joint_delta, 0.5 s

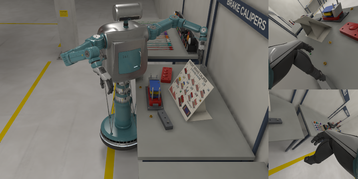R joints 92 62 -60 86 78 -78 11, 578 -392 318, 0 0 -100, 98 17 0, 59, tips 15 10 125, 24 84 125, 6 84 125. L joints 80 114 -86 84 136 -68 -79, 270 614 185, 0 -1 -100, -79 61 0, 96, tips 15 11 123, 24 -105 125, 6 -105 125. Torso joints 300. Base. Camera 1712 -849 1074, -74 42 -53, 49 87 1

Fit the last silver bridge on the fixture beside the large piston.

R500500500500500500500499t500501500i500500500m500500500 L534419355289589553423500t501500500i500499500m500500500 B500500500
